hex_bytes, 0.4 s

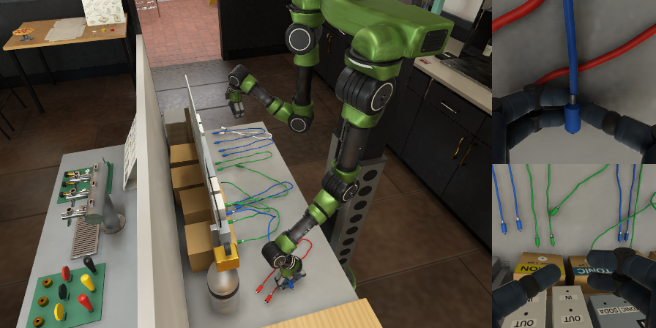R -66 879 1358, 4 98 -17, 44 -17 -88, 23, tips 0 -21 130, 12 20 130, -12 19 130. L 155 1229 646, 2 100 -8, 95 1 31, 8, tips 0 12 127, 12 -11 129, -12 -13 130. Base. Camera 1229, -1 66 75, 100 2 0

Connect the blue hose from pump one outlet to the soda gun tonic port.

7FC803800800800800D1C8008008008008008008008008008177F258E82F7FB8CCFFF800800800800800800800800800800800800
